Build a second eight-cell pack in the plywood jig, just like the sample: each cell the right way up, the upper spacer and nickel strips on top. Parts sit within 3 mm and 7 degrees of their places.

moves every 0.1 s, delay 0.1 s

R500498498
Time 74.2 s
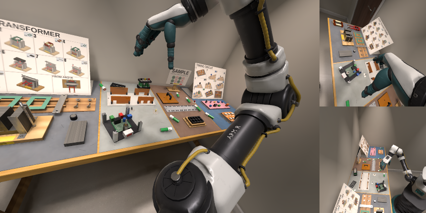C533 R497515339500600500407500538096t515488623i521606624m504606625r487607622l472604602e581516314 E431529

Rm500498500
Ri498500500m500481499r500489501l500498501
Ri496500500m500456485r500458494l502476507
Ri495500500m502446462r502437467l506446496
Rm502460457r503451448l507440468
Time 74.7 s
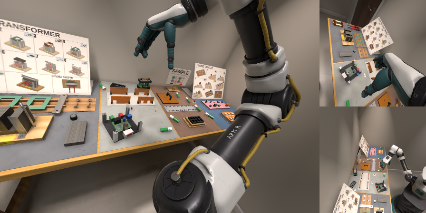C533 R497515339500600500407500538085t515488623i518605624m504571616r487575619l473588608e581516314 E431529

Ri498500500m502484470l505463455
Rl501490466
Rm500499494l500500486
Rt500501500i500499500m500500496r500501495l500501494
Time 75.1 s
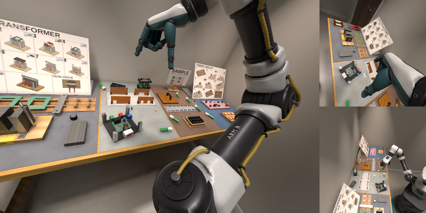C533 R497515339500600500407500538072t515488623i515605624m506544578r490540571l479538564e581516314 E431529

R500496499t500512501i500489501m500500497
R500493499t500515501i500487501
R500492498t500514501i500485501r500500499
Rt500513500i500486500
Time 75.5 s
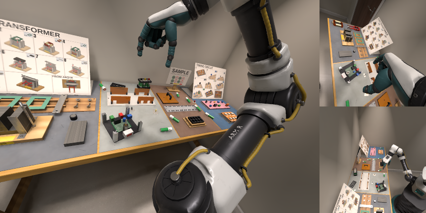C533 R497514339500600500408500538053t515501624i515593625m506544575r490541566l479539560e581514312 E431529

Rt500514500i500487500
Rt500513500i500488500
Rt500511500i500489500
Rt500508500i500495500
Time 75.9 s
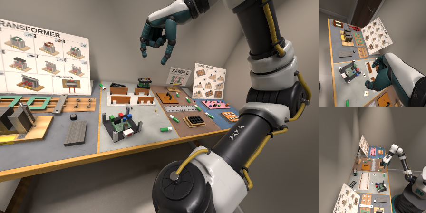C533 R497513339500600500407500538026t515518625i515575625m506544574r490540566l479539560e581513311 E431529

Rt500502500i500496500
R500497498t500502500
R501497497t500504499i500494499m500500499
R501497497t500502500i499499500m501500500
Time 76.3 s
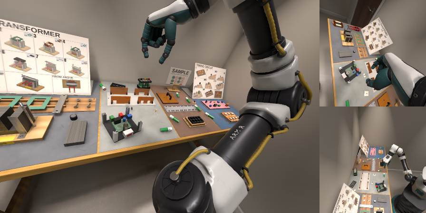C533 R497513339500600500407500538019t515522624i516570625m506544574r490540566l479539560e581512310 E431529

Rt500505499i500495499m500500499l500500499
Rt500499500i500501500m500500501l501500500
Rt500499500
hold
R501494498e500500503
R502488498e502494503
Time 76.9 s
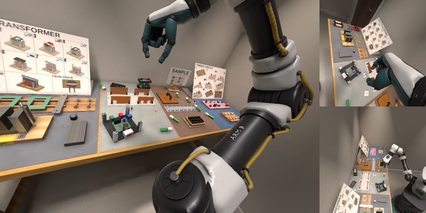C533 R497513339500600500407500538018t515524624i516570625m506544575r490540566l479539560e581512310 E431529

R503481497501500501500e504487504
R502476497e505480503
R501471498e504471499
R501470498e504468497
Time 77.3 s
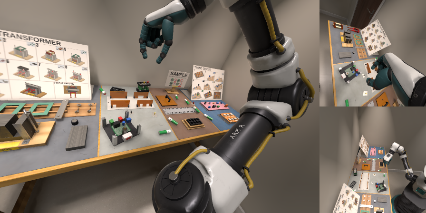C533 R494513340499600500407499538018t515524624i516570625m506544575r490540566l479539560e579512311 E431529

R500473498e504473501
R499475499e503476503
R499476499e503477504
R499476499e503477504
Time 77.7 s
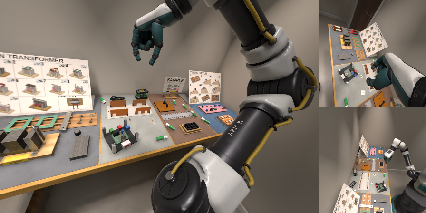C532 R488514342499600500407499537018t515524624i516570625m506544575r490540566l479539560e574510312 E431529

R499477498e503478505
R499476499e502476503
R498477499e502477503
R498478499e502477503
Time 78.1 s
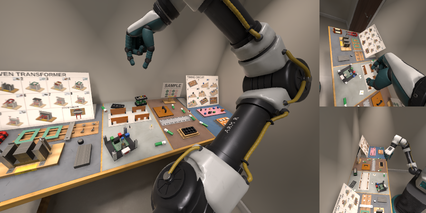C531 R482516344499600500407499537018t515524624i516570625m506544575r490540566l479539560e570509314 E431529

R498479499e502479504
R498478499e501478503
R497479499e501478504
R497483499500500500500e501484509
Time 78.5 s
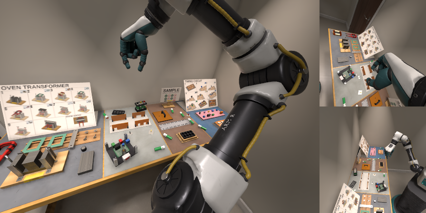C530 R477517346499600500407499537018t515524624i516570625m506544575r490540566l479539560e566508315 E431529

R497490500500500499500e500492511
hold
hold
hold
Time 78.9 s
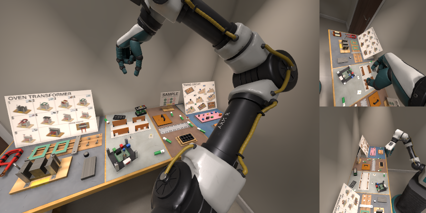C530 R473520348500600500407500537018t515524624i516570625m506544575r490540566l479539560e563510318 E431529

hold
R499497498
hold
E513502
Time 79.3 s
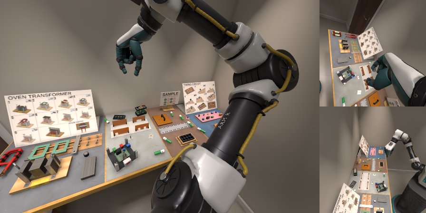C530 R473520347500600500407500537018t515524624i516570625m506544575r490540566l479539560e563509318 E431529

E539505
E573509
E605513
E627516
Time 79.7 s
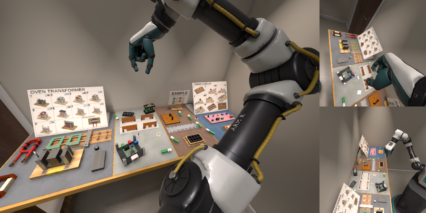C531 R489519350500600500412500548018t515524624i516570625m506544575r490540566l479539560e574509309 E439530

E636517
E630516
E610514
E576509
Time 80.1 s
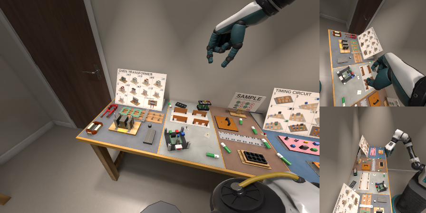C537 R559517334500600500455500590018t515524624i516570625m506544575r490540566l479539560e606506251 E473535

hold
hold
hold
hold
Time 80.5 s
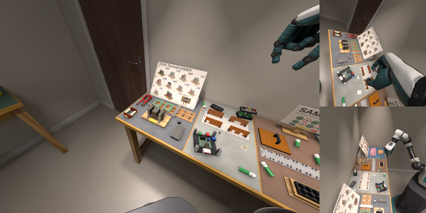C539 R578516320500600500474500596018t515524624i516570625m506544575r490540566l479539560e608506230 E485536

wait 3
E492501
E472504
E449507
E439509
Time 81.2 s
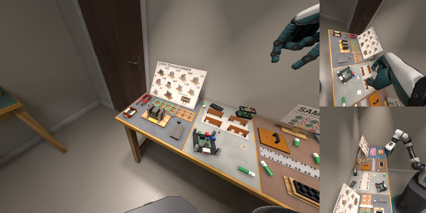C540 R574516324500600500469500595018t515524624i516570625m506544575r490540566l479539560e608506236 E482536

E451507
hold
hold
hold
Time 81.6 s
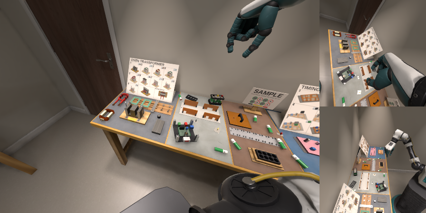C541 R555516337500600500452500587018t515524624i516570625m506544575r490540566l479539560e605505257 E471538

hold
hold
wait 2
B497498497
B492493490
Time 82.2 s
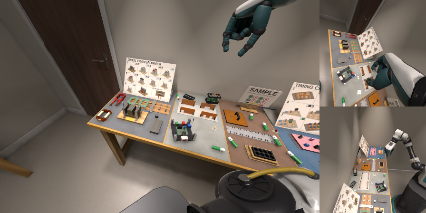C541 R553516338500600500450500587018t515524624i516570625m506544575r490540566l479539560e604505259 E470538

B486488480
B479483472
R503498497500500501500 B474479466
B469476461
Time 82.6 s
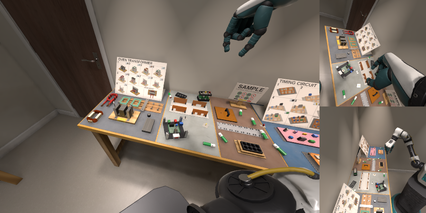C541 R554516338500600500450500587018t515524624i516570625m506544575r490540566l479539560e604506260 E470538

B467474457
B466474456
B467474457
B469476460
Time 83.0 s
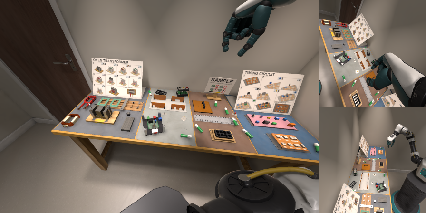C541 R553516338500600500450500587018t515524624i516570625m506544575r490540566l479539560e604505259 E470538

B473478464
B478482470
B484487479
B490492487
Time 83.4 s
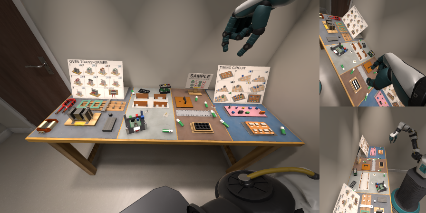C541 R552516338499600500450500587018t515524624i516570625m506544575r490540566l479539560e602505260 E470538

B496496494
B497495494
B494490488
B489483480
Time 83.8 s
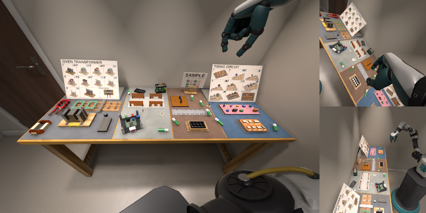C541 R553516338500600500450500587018t515524624i516570625m506544575r490540566l479539560e604504259 E470538

B485477472
B482472466
B480469462
R497498498 B478467460
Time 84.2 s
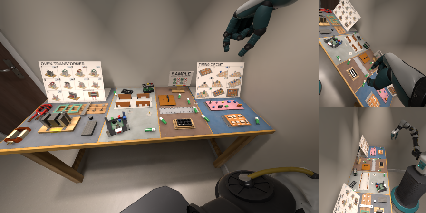C541 R554516338499600500450500587018t515524624i516570625m506544575r490540566l479539560e603506261 E470538

B477467459
B477467459
B479469461
B481472465
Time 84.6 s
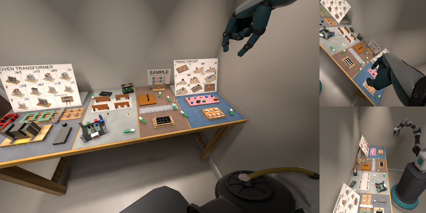C541 R553516338500600500450500587018t515524624i516570625m506544575r490540566l479539560e604505259 E470538

B484476471
B488481477
B492487484
B496493492
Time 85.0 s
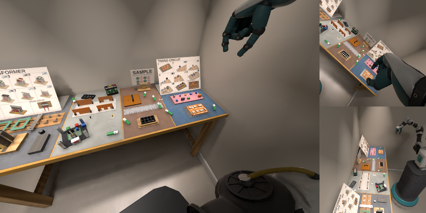C541 R553516338500600500450500587018t515524624i516570625m506544575r490540566l479539560e602505259 E470538

hold
hold
hold
hold
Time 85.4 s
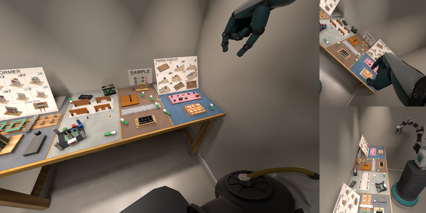C541 R553516338500600500450500587018t515524624i516570625m506544575r490540566l479539560e604505258 E470538

hold
B500499502
B500493509
B501483522
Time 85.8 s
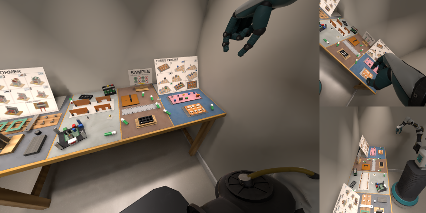C541 R553516338500600500450500587018t515524624i516570625m506544575r490540566l479539560e605505259 E470538

B503472536
B504464547
B505457555
B505454560
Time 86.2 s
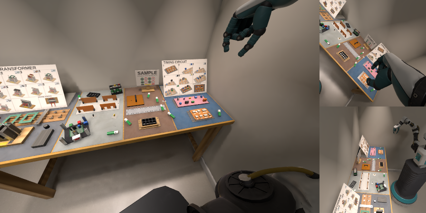C541 R554516339500600500450500587018t515524624i516570625m506544575r490540566l479539560e604506257 E470538

B505454560
B505457556
B504463549
B503470539
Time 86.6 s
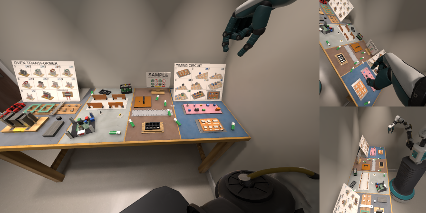C541 R553516338500600500450500587018t515524624i516570625m506544575r490540566l479539560e602505255 E470538

B502480526
B501490513
B499495508
B497490514
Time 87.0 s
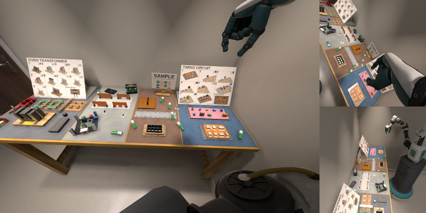C541 R552516338500600500450500587018t515524624i516570625m506544575r490540566l479539560e603504257 E470538

B495482525
B493474535
B491467543
B491462549
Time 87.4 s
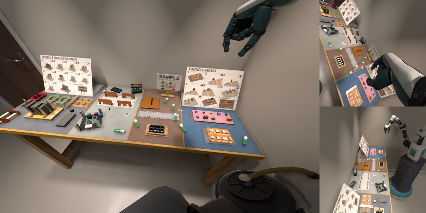C541 R554516339500600500450500587018t515524624i516570625m506544575r490540566l479539560e605506258 E470538

B491460552
B491461552
B491463551
B491466546
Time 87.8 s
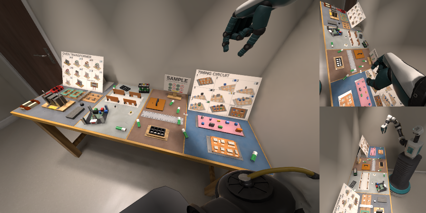C541 R553516338500600500450500587018t515524624i516570625m506544575r490540566l479539560e603505256 E470538

B492471538
B494478529
B497486519
hold
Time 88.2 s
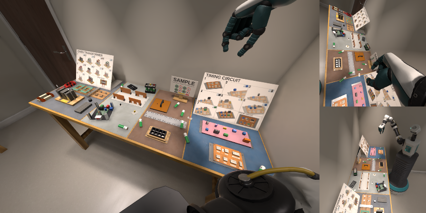C541 R553516338500600500450500587018t515524624i516570625m506544575r490540566l479539560e602505257 E470538

hold
hold
hold
hold
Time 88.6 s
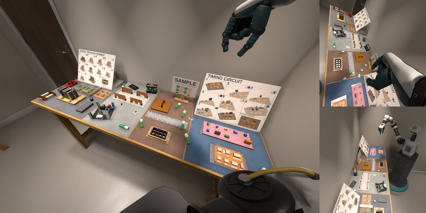C541 R553515338500600500450500587018t515524624i516570625m506544575r490540566l479539560e605504258 E470538

hold
hold
hold
hold
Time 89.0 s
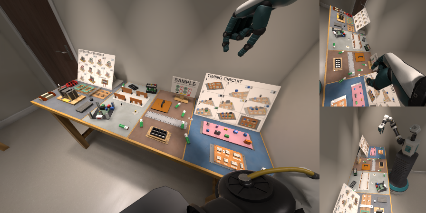C541 R553516338500600500450500587018t515524624i516570625m506544575r490540566l479539560e604505259 E470538

R498498500
R499500502500499500500
R500503506499498501500
R501505509498496501500
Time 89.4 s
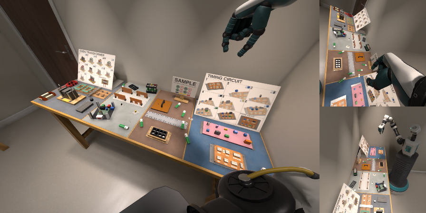C541 R553516339499600499449500586018t515524624i516570625m506544575r490540566l479539560e605507261 E470538

R501508513498495501500
R500512516498493501500
R501516519497492501500
R502520522496491502500
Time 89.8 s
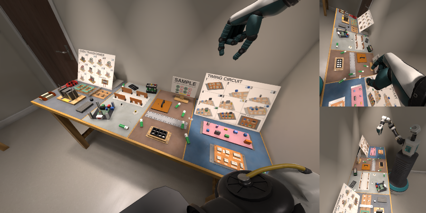C541 R554521344498600496443502582018t515524624i516570625m506544575r490540566l479539560e606510266 E470538

R501525525496491503500
R501530526495490503500
R500535526495489503500
R499540526494489503500
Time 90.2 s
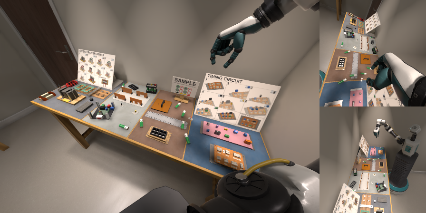C541 R555532354494599489432504573018t515524624i516570625m506544575r490540566l479539560e608521279 E470538

R498545525494489504500
R497549523494489504500
R494554521494488505500
R493556517493489505500
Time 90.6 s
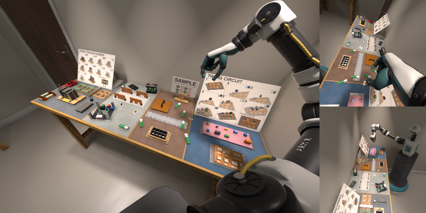C541 R555552364491597479421506561018t515524624i516570625m506544575r490540566l479539560e606538293 E470538

R491557513493489505500
R489557509493490505500
R488556505493490505500
R488553501493491505500
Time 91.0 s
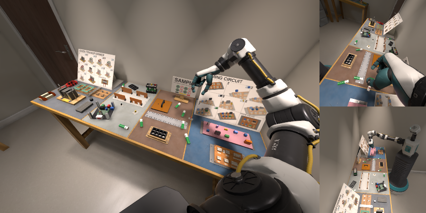C541 R551576369487593467412505547018t515524624i516570625m506544575r490540566l479539560e601556303 E470538

R487550499494492505500
R488544496495493504500
R489538495496494504500
R490530494496495503500
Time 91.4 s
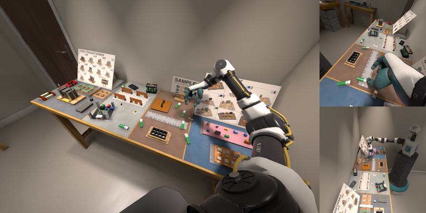C541 R546597368485589457407502536018t515524624i516570625m506544575r490540566l479539560e595571306 E470538

R492523494497496502500
R494515495498497502500
R497507497
R498501498
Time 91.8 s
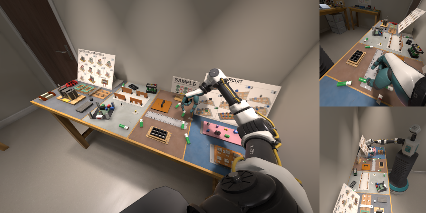C541 R543606366484587452405500531018t515524624i516570625m506544575r490540566l479539560e591578307 E470538

hold
hold
R501507499t500502500
R501518500t500504500i500497500
R501527501
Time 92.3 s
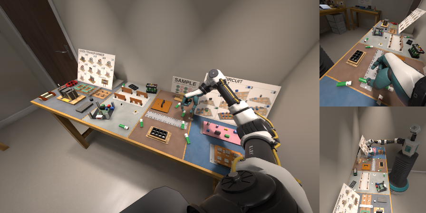C541 R543607367484587453405500531018t515524624i516570625m506544575r490540566l479539560e590579307 E470538

R500529501t500499500i500499500
R500528499t500506499i500494499m500500499r500500499l500500499
R499525496t500501500i500499500r500499500l499500500
R499515495t500507499i500494499m500500499r500500499l500500499
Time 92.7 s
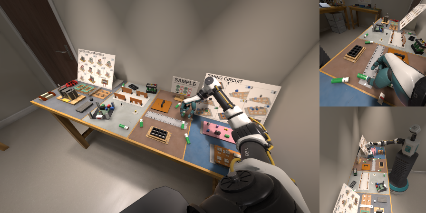C541 R544621367484586452405500531011t515529624i516565625m506544574r490540566l479539559e588586306 E470538

Rt500498501i500503501m500500501r500500501l500500501
Rt500506499i500495499m500500499r500500499l500500499
Rt499496501i499502501m500500501r500500501l500500501
Rt500497501
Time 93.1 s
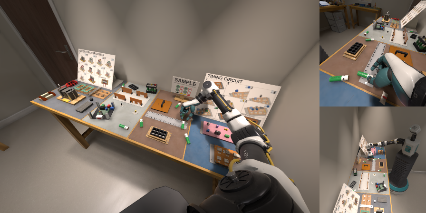C541 R543624366484587452405500531008t515531624i516565625m506543574r490540566l479539559e588587306 E470538

R499502497502500499500m500500501
R498511495504500498500t500498500i500501500
R497517493505499498500
R497517493504499499500
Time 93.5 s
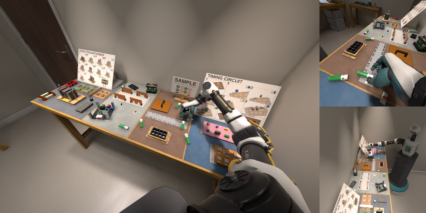C541 R543626366485588455405500531012t515528625i515566626m507543574r490540567l478539560e589587304 E470538

R498514494503500499500
R498511495
R499507496
R499502497
